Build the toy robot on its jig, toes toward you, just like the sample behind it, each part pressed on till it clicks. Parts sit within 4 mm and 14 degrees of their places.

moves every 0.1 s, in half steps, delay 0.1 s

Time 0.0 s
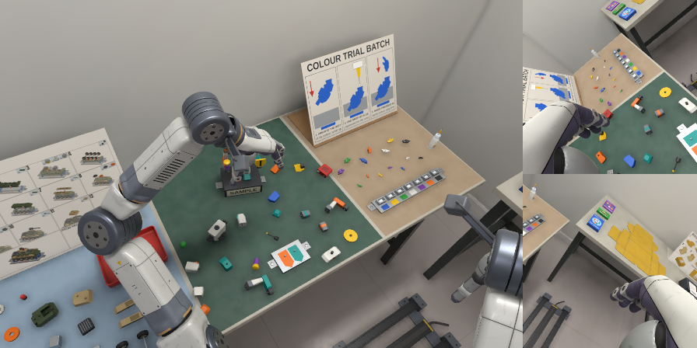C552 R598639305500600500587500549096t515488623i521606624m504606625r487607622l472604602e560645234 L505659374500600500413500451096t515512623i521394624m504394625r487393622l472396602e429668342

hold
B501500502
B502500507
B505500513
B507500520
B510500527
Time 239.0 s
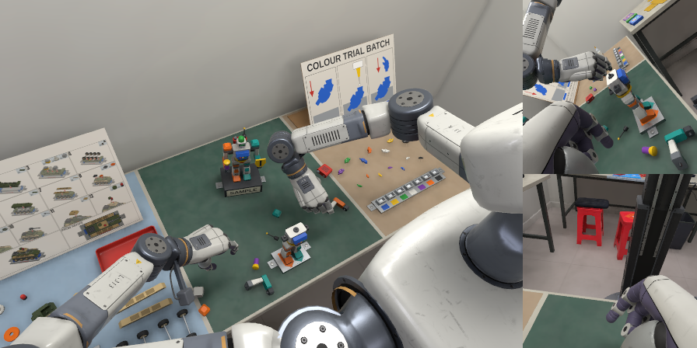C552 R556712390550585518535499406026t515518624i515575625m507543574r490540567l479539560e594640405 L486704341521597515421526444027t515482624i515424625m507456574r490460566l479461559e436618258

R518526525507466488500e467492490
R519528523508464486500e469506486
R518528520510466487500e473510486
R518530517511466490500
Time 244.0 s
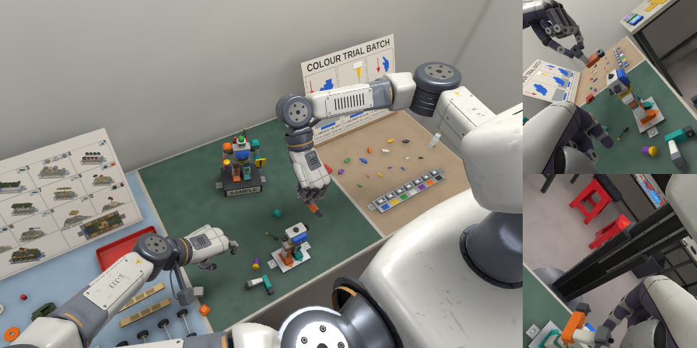C552 R535680372484598489561501421005t515533624i516561625m507545563r490542556l478542551e602625410 L486704341521597515421526444027t515482624i515424625m507456574r490460566l479461559e436618258

R466508464477506531500e518538497
R469516466477506531500
R470524468479508532500
R474534469479508532500
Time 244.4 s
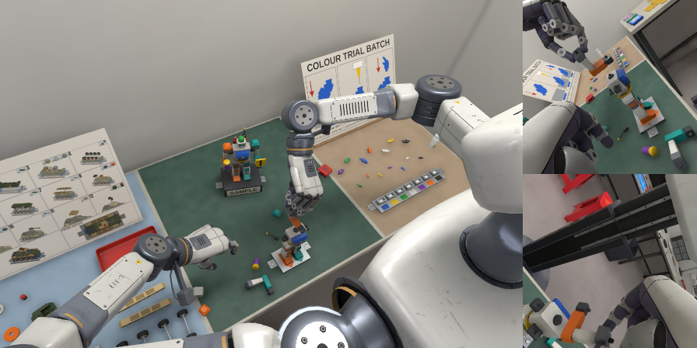C552 R527681363462589474557500418005t515533624i516561625m507545563r490542556l478542551e606633409 L486704341521597515421526444027t515482624i515424625m507456574r490460566l479461559e436619258

R478544471479506532500
R484556476480506530500
R491564483483506529500e537562477
R506556494488506521500
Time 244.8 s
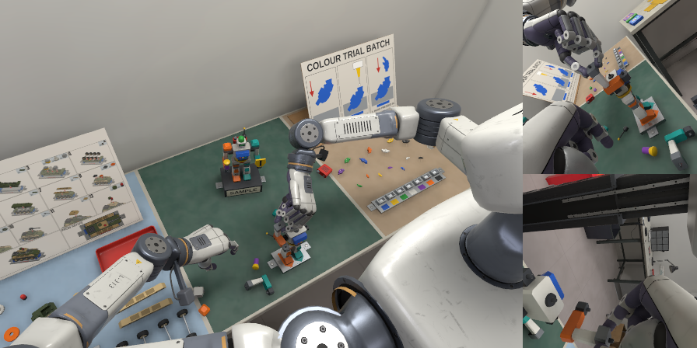C552 R521690357442573464552500415005t515533624i516561625m507545563r490542556l478542551e612648406 L486704341521597515421526444027t515482624i515424625m507456574r490460566l479461559e436619258

R519544507493504512500
R522528510
R517518510499500502500
R509508505
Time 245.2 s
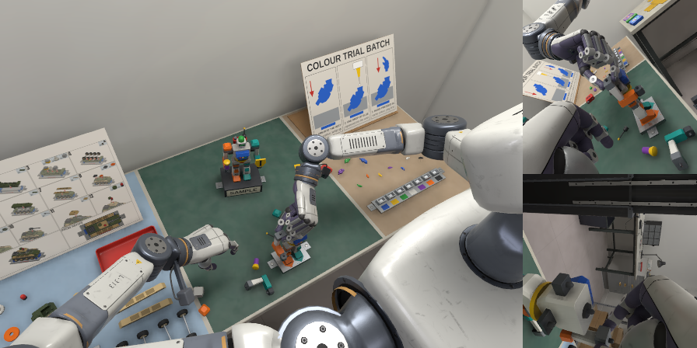C552 R523700357433564462550500413005t515533624i516561625m507545563r490542556l478542551e620655402 L486704341521597515421526444027t515482624i515424625m507456574r490460566l479461559e436619258

hold
hold
Rt502516495i503485495r500501500
Rt503525490i504477490
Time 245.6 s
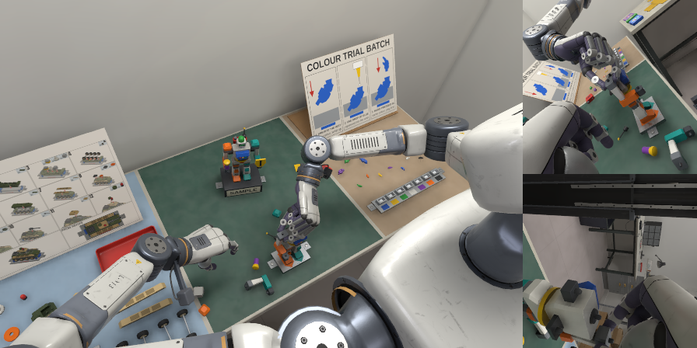C552 R524701358433564462550500413005t515533624i516561625m507545563r490542556l478542551e621655402 L486704341521597515421526444027t515482624i515424625m507456574r490460566l479461559e436619258

Rt503526489i504475489
hold
Rt505525490i501474488
Ri501474488
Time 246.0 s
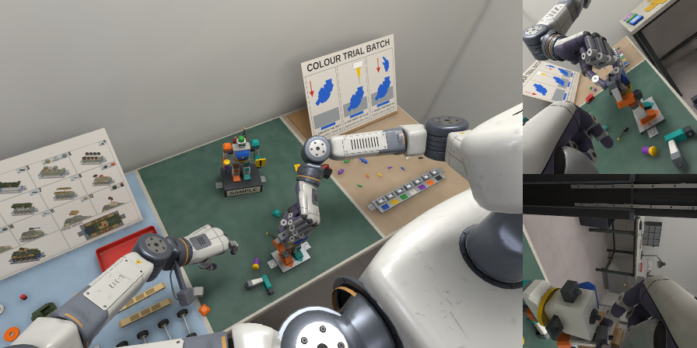C552 R524701358433564462550500413003t514535623i520561625m507545563r490543556l478542551e621655402 L486704341521597515421526444027t515482624i515424625m507456574r490460566l479461559e436619258

R502500501498502499500
R501502503489506496500
R501504503476512490500
R501506503470514487500
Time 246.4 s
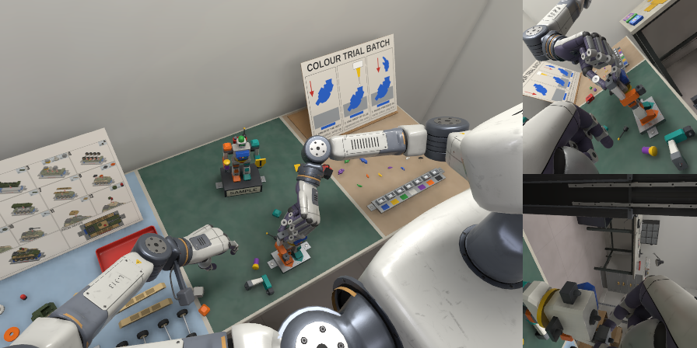C552 R524701358434564461548496412004t516534624i516561625m507545563r490543556l478542551e621656402 L486704341521597515421526444027t515482624i515424625m507456574r490460566l479461559e436619258

R500506504472514488500e506516490
R501506503483510493500
hold
R500504500
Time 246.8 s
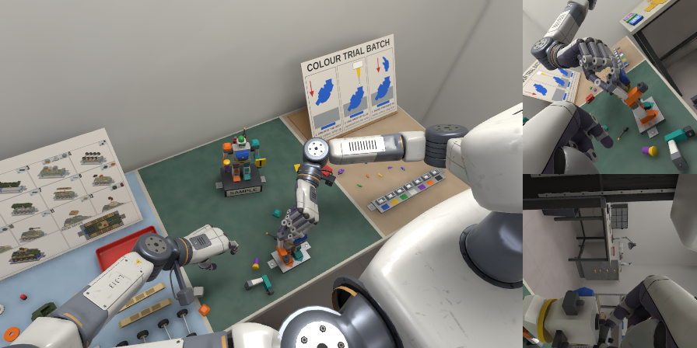C552 R524702358435561455539477411004t516534624i516561625m507545563r490543556l478542551e622659400 L486704341521597515421526444027t515482624i515424625m507456574r490460566l479461559e436618258

R500506500
R500508500
R502508501
hold
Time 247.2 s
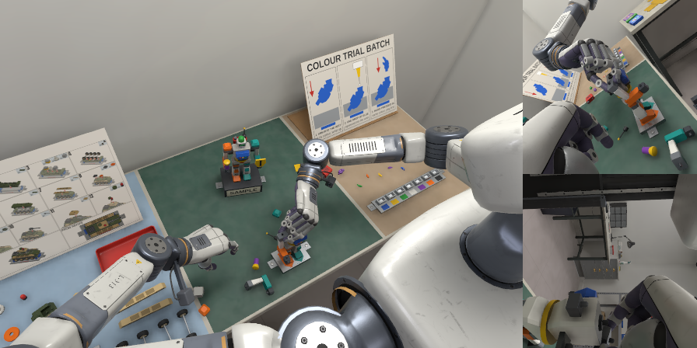C552 R524702358434561456539476411004t515534624i516561625m507545563r490543556l478542551e622660399 L486704341521597515421526444027t515482624i515424625m507456574r490460566l479461559e436618258

hold
hold
R499500502
R499494502502498501500
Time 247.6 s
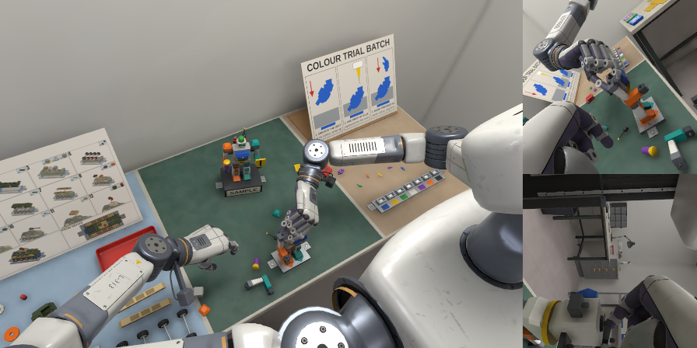C552 R524703358434561456539476411004t514534624i516561625m507545563r490543556l478542551e622660399 L486704341521597515421526444027t515482624i515424625m507456574r490460566l479461559e436618258

R502494501508494507500
R502496501512490514500
R501498498517488519500
R501500498518488517500
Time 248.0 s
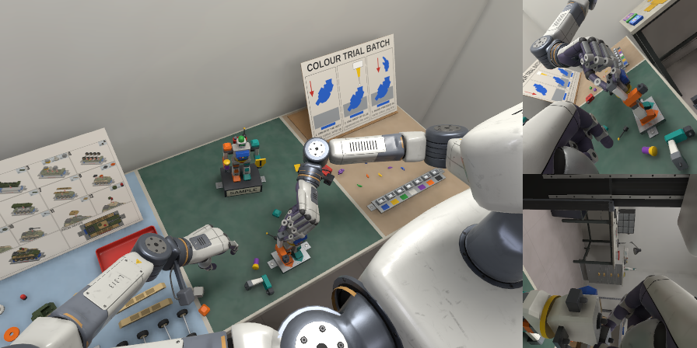C552 R524702359433559456545485412004t516534624i516561625m507545563r490543556l478542551e622659400 L486704341521597515421526444027t515482624i515424625m507456574r490460566l479461559e436618258

R502502501510492511500
R499504502
R500506500
R500506500
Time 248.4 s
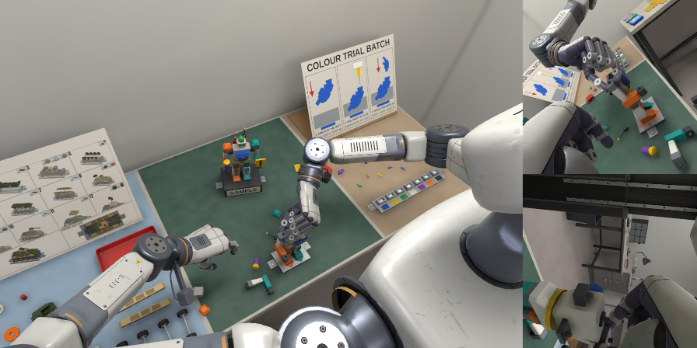C552 R524702358431557456549494413004t516534624i516561625m507545563r490543556l478542551e622659400 L486704341521597515421526444027t515482624i515424625m507456574r490460566l479461559e436618258

R500506500
R500506500
Re498494503
hold
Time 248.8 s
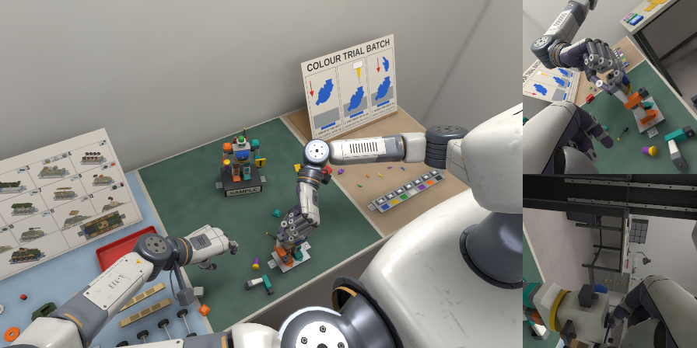C552 R524703358431557456549493413004t516534624i516561625m507545563r490543556l478542551e622660399 L486704341521597515421526444027t515482624i515424625m507456574r490460566l479461559e436618258

hold
hold
R500506500500502500500
R500512500500504500500
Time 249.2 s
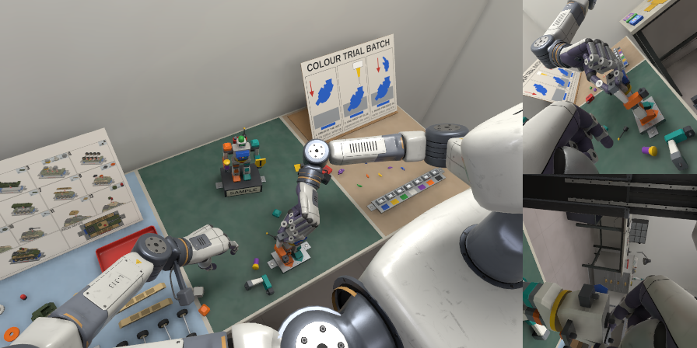C552 R524703358431557457549494413004t516534624i516561625m507545563r490543556l478542551e622659400 L486704341521597515421526444027t515482624i515424625m507456574r490460566l479461559e436618258

R502514501500504500500
R502514501501504498500
hold
hold
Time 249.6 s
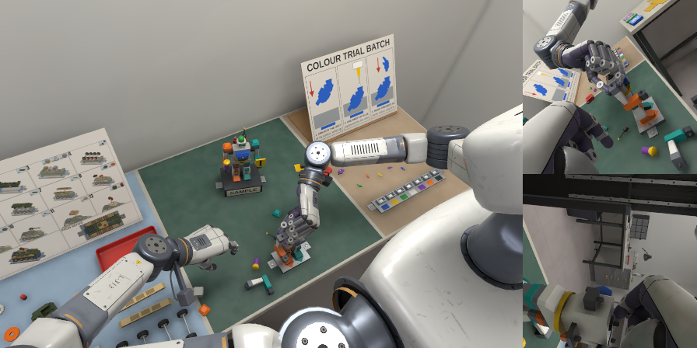C552 R524705358429557459547494412004t513534623i516561625m507545563r490543556l478542551e623660399 L486704341521597515421526444027t515482624i515424625m507456574r490460566l479461559e436618258

R501504503500496500500
R501498503500494500500
R499494502
R500492500501498498500
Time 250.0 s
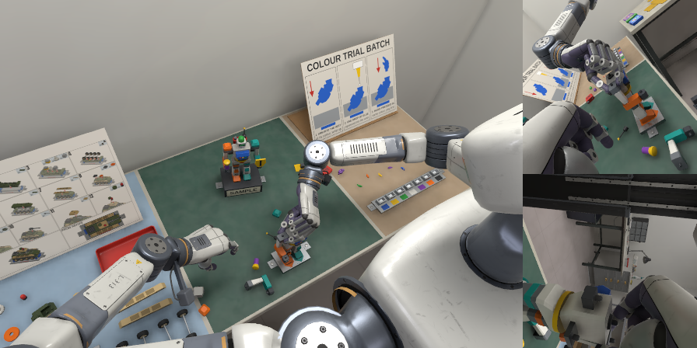C552 R525704358430557457549494413004t514534624i516561625m507545563r490543556l478542551e623660400 L486704341521597515421526444027t515482624i515424625m507456574r490460566l479461559e436618258

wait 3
R502498501t502513496i502487496
R502500501t499500500i500499500
Rt500498500i500502500
Rt500496500i500504500
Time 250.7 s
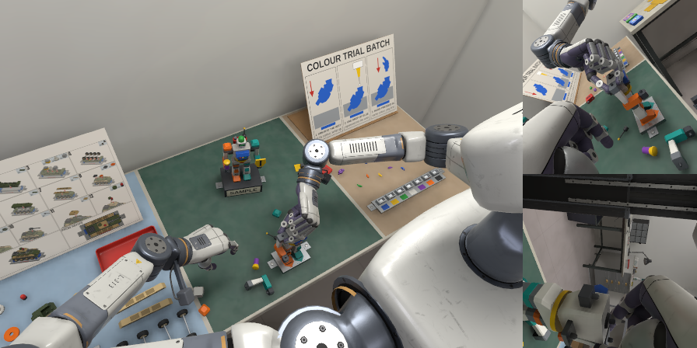C552 R524704358431558457549494413005t516533624i516562625m507545563r490543556l478542551e622659400 L486704341521597515421526444027t515482624i515424625m507456574r490460566l479461559e436618258

Rt500491500i500508500m500500502r500499502l500499501
R500502500t500491500i500508500m500500506r500500504l500500503
Rt499494500i499504500m500498507r500499504l500499504
Rm499499507r500497504
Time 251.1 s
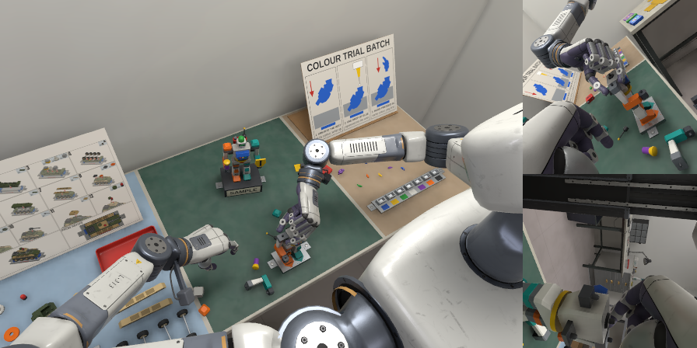C552 R525704359431558457549494413017t515525624i516569625m507544566r490542558l478541552e622659400 L486704341521597515421526444027t515482624i515424625m507456574r490460566l479461559e436618258

Rm499500505r500498504l501497504
Rm500500502r500499505l501498503
Rm500500502l501499503
hold
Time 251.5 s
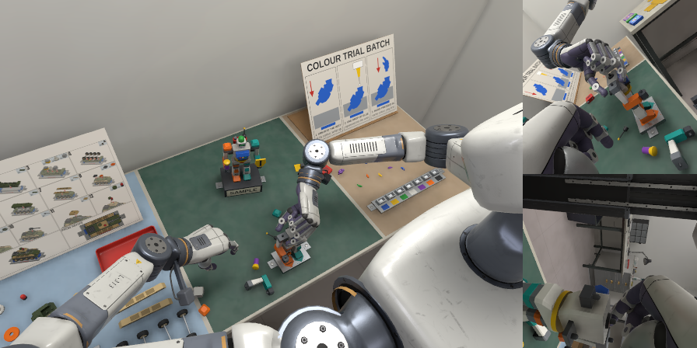C552 R525704358431558457549494413019t515523624i515570625m506543573r490540563l478539557e622659400 L486704341521597515421526444027t515482624i515424625m507456574r490460566l479461559e436618258

Rr500500501l500500502
hold
R503496502 L503504499497492498500
R510486506 L507508500491478492500e503512488
R522472513 L510514499487468490500
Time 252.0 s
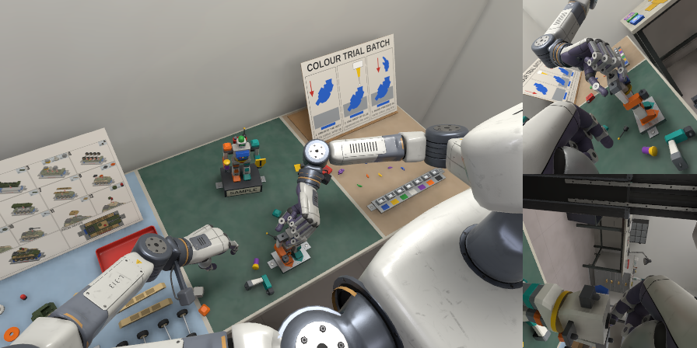C552 R525703359431558457549494413019t515523624i515570625m506543574r490540566l478539560e622659400 L486704341521597514422526442027t515482624i515424625m507456574r490460566l479461559e436618258

R533460519500502500500 L512516495487464487500
R540460526501510494500 L514516496487466487500
R544466528502522485500e562462509 L514518496487466487500
R543478525502530480500e564460505 L515518497487466487500
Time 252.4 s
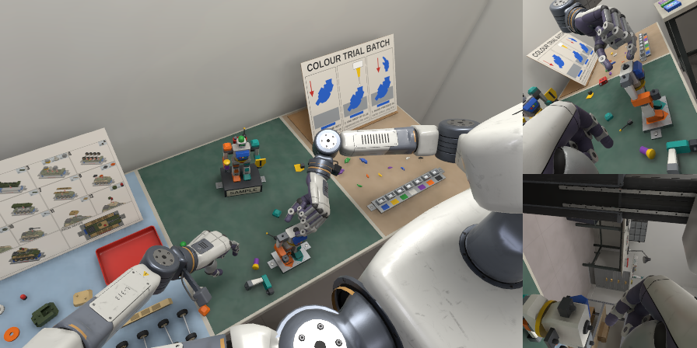C552 R531696363431559459546493412019t515523624i515570625m506543574r490540566l478539560e630655401 L489707340527596510442525423027t515482624i515424625m507456574r490460566l479461559e437620256

R540490523501532479500e560466501 L515520495488464486500
R536496521501532479500 L515520495489464487500
R534500520499534478500 L515522495489464487500
R533504522497534477500 L514520496489466487500
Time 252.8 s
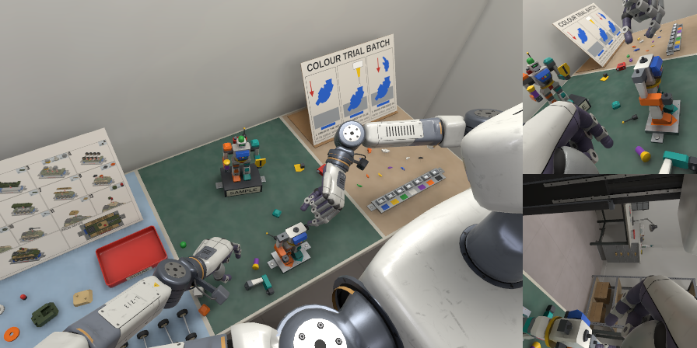C552 R540694369433570476523489403019t515523624i515570625m506543574r490540566l478539560e643647402 L492711340534594510466522408027t515482624i515424625m507456574r490460566l479461559e437622257

R533506522496532479500 L515520495488466486500
R532506521495532481500 L515522495488464486500
R532506521493532480500 L515522495489464487500
R532508521493532480500 L515522495492466486500
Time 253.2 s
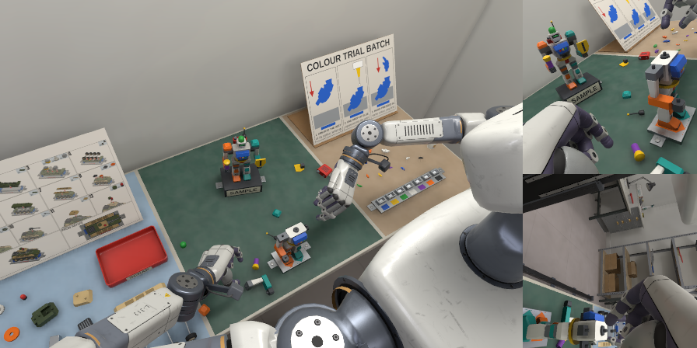C552 R547695373440579488500485401019t515523624i515570625m506543574r490540566l478539560e653643400 L495715339540591511490516402027t515482624i515424625m507456574r490460566l479461559e437625257

R531510523492532482500 L515522495492466486500
R531510523491532481500 L513524494492464486500
R531510523488532481500e529478490 L512524495492464486500
R531510523488534481500 L512526495492466486500
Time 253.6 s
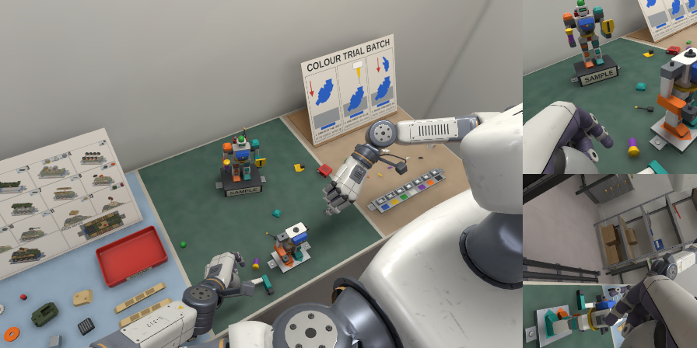C552 R555697379452588498471481406019t515523624i515570625m506543574r490540566l478539560e660639397 L499720338547587517521508403027t515482624i515424625m507456574r490460566l479461559e438632256

R530510525487534483500 L512532495494468487500
R531510523486532485500 L508534495496476491500
R531510523486532485500 L504530498
R530512525485534486500 L500520500e502512513
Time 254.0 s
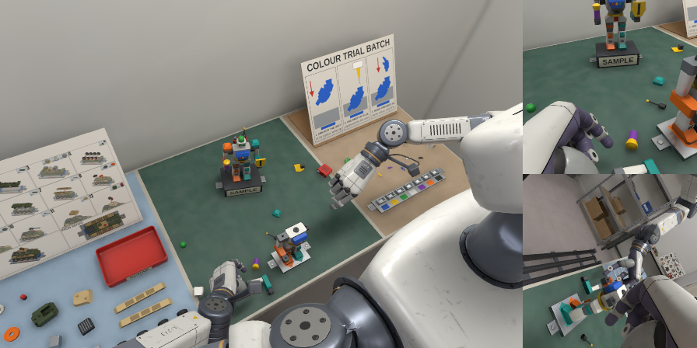C552 R561700384463593499446478419019t515523624i515570625m506543574r490540566l478539560e666636394 L501727337550583524542500409027t515482624i515424625m507456574r490460566l479461559e440639257

R528512523484534488500
R526510522482532487500 L499502502500500500500
R526508520482532487500
R524510519483532490500
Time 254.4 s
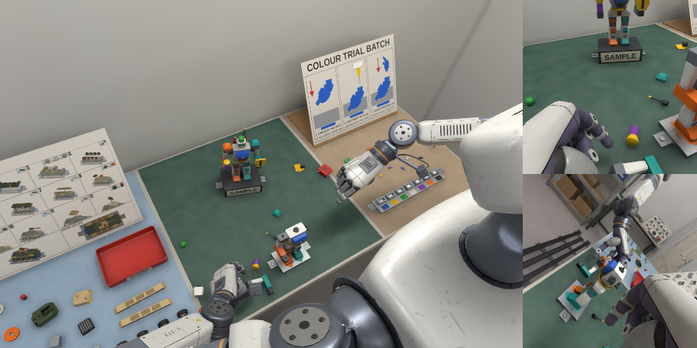C552 R568702389472596495426475437019t515523624i515570625m506543574r490540566l478539560e671633391 L501729337550583525543500410027t515482624i515424625m507456574r490460566l479461559e440640258

R521508515483530493500
R514506511487522495500
R506502506
hold
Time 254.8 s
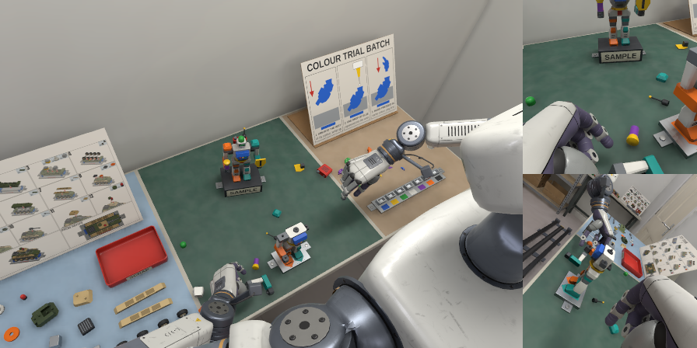C552 R573704392476597489413474458019t515523624i515570625m506543574r490540566l478539560e675632388 L501729337550583524543500410027t515482624i515424625m507456574r490460566l479461559e440640258

R498500499500500500500 L500500500
hold
R500500500 L501510498t500495500i500504500
L501530498
